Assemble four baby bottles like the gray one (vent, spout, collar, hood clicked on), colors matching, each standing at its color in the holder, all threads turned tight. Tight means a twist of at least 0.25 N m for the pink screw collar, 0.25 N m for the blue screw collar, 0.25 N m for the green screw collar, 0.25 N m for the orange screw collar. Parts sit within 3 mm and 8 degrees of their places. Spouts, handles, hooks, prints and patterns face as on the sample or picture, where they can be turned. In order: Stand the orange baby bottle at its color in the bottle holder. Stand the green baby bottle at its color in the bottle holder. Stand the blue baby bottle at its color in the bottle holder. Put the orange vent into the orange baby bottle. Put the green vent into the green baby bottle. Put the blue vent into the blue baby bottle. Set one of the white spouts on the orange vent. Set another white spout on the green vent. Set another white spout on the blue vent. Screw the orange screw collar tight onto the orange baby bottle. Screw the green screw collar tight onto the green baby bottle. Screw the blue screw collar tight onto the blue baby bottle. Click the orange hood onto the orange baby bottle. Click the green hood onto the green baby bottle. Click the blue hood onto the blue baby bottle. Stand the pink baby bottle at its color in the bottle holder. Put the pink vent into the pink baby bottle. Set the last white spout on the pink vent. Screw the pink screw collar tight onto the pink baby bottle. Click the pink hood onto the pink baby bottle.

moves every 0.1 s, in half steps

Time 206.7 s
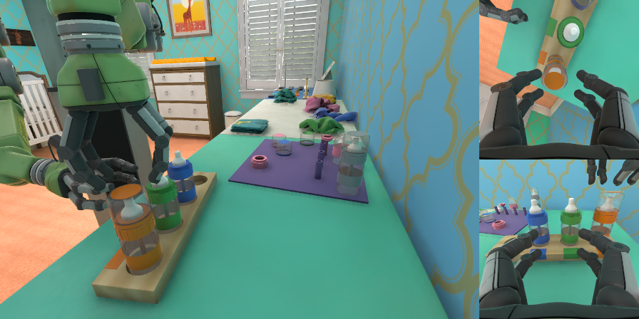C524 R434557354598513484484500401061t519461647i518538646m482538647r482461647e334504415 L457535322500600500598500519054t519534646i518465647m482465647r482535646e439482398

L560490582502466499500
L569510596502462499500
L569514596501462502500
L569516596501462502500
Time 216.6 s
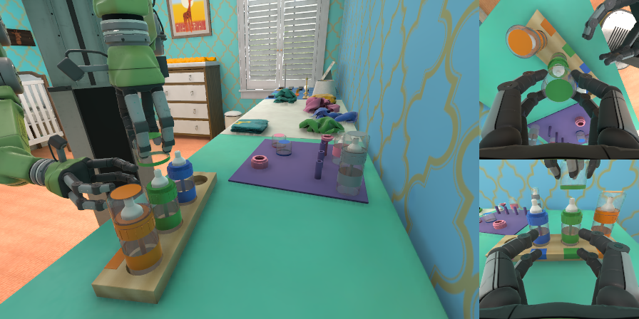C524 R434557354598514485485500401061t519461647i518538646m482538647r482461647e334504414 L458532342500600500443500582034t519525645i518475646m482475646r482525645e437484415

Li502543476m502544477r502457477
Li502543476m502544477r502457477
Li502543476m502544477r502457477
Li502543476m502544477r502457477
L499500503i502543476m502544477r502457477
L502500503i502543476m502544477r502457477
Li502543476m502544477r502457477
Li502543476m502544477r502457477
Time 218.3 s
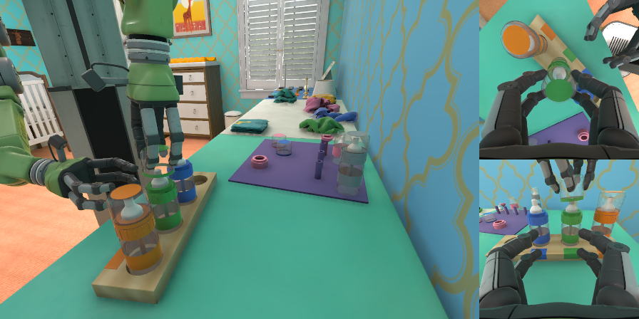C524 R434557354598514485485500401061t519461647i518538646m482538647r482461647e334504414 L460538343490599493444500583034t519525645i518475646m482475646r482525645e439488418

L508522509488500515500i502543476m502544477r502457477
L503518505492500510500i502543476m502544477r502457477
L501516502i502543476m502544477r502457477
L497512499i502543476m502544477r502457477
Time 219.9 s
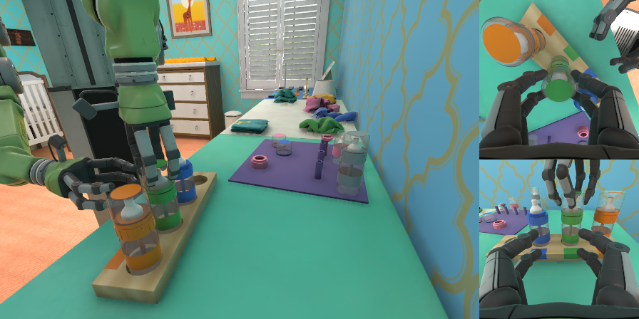C524 R434557354598514485485500401061t519461647i518538646m482538647r482461647e334504414 L458545342499600500443500582034t519524645i518475646m482475646r482525645e437490416

L499504503i503544476m503544477r503457477
L498512501i503544476m503544477r503457477
L499520503i503543476m503544477r503457477
L499526503i503543476m503544477r503457477
L499534503
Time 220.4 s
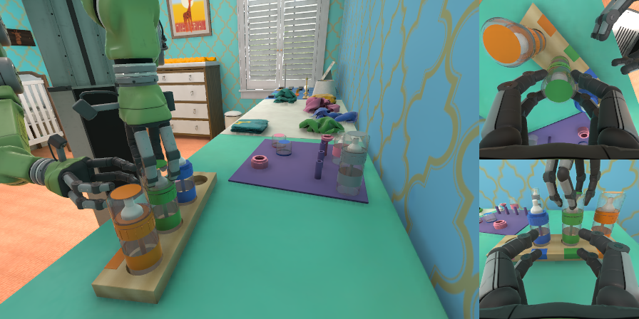C524 R433557354598513485485500401061t519461647i518538646m482538647r482461647e334504414 L458545342500600499443501582033t519524645i518475646m482475646r482525645e437490415

L499542503
L500544504
hold
hold
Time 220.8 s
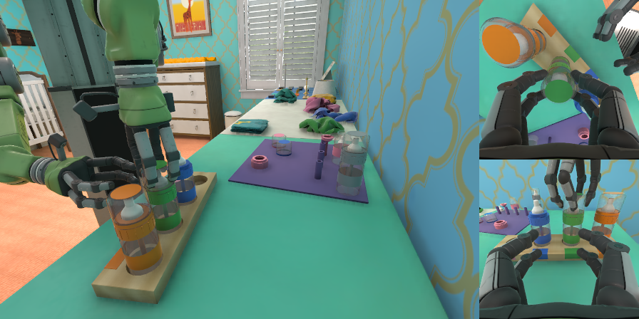C524 R433556355598513485485500401061t519461647i518538646m482538647r482461647e334504414 L458545342500600498444502583033t519524645i518475645m482475645r482525645e437491415

hold
L500528504
L500512504
L499498503
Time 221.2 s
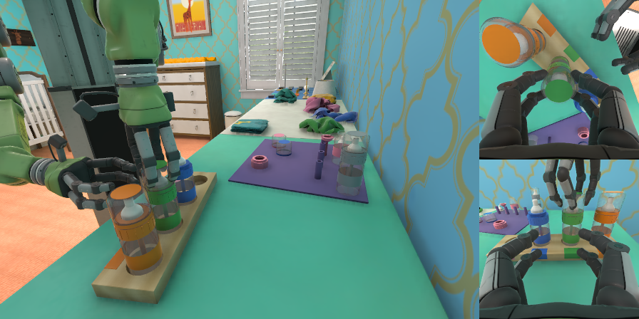C524 R433557354598513485485500401061t519461647i518538646m482538647r482461647e334504414 L458545342499600499444501583033t519524645i518475645m482475645r482525645e437490415

L499486503
L499484503
Lt499469486m500545475
hold
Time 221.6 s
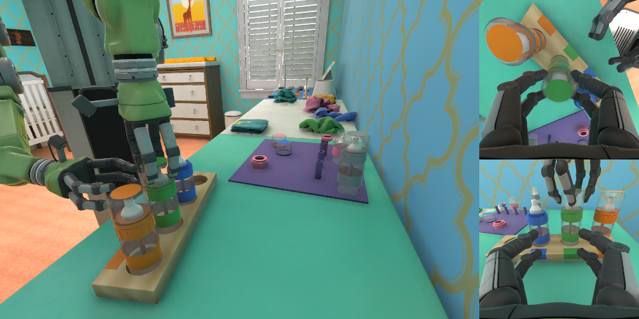C524 R434557354598514485485500401061t519461647i518538646m482538647r482461647e334504414 L458543342499600500444500583033t519524645i518475645m482475646r482525645e437489416

hold
hold
hold
L499506503
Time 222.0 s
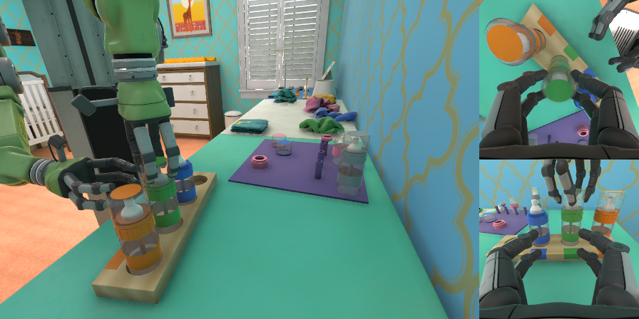C524 R434557354598514485485500401061t519461647i518538646m482538647r482461647e334504414 L458543342499600500443500582033t519524645i518475645m482475646r482525645e437489416

L499510503t499476491i500534485m500535484r500466485
L499508503t500492498i500513497m500513497r500487497
Lt500501500i500500501m500500501r500500501
Lt500501500i500499500m500499500r500501500
Lt500501499i500499499m500499499r500501499
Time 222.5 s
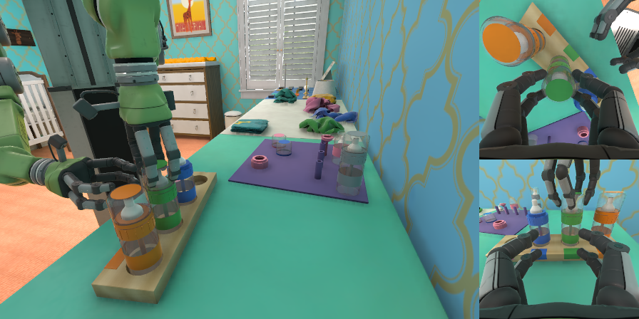C524 R434557354598514485485500401061t519461647i518538646m482538647r482461647e334504414 L458545342499600499443500582038t520527646i518473647m482473647r482527646e437490416

Lt500501499i500499499m500498499r500501499
Lt499505500i500494500m500494500r500505500
Lt499507501i500493500m500493500r500506500
Li500492501m500494501r500506501
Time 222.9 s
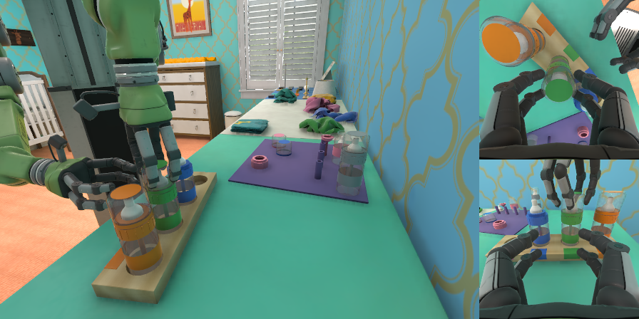C524 R434557354598514485485500401061t519461647i518538646m482538647r482461647e334504414 L458545342499600500443500582047t519531645i518469646m482468646r482531646e437490416

Li500496501
Li500499501m500499501
Li500501500
Lt500500501
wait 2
L498476501
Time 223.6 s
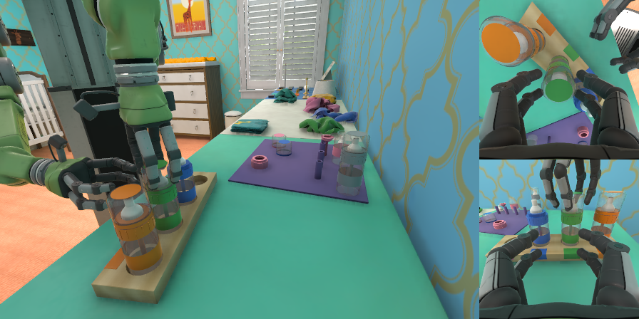C524 R434557354598514485485500401061t519461647i518538646m482538647r482461647e334504414 L458545342499600500443500582053t519534647i518466647m482465647r482535646e437490416

L500450504
L509432513500498500500
L522436531500496500500
L543462555500492500500e507492533
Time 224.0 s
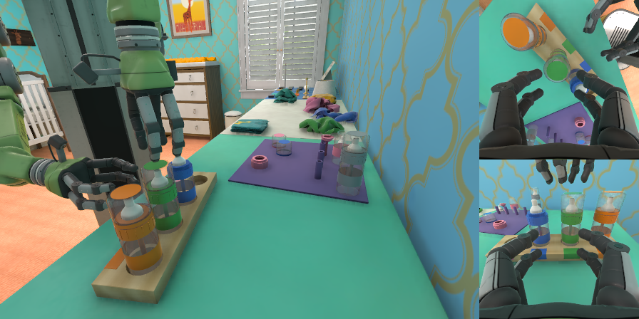C524 R434557354598513485485500401061t519461647i518538646m482538647r482461647e334504414 L462532346499600499442501581053t519534647i518466647m482465647r482535646e437484417

L561492580502490499500
L570514590502490499500
L570520590500488500500
L569524589502488499500
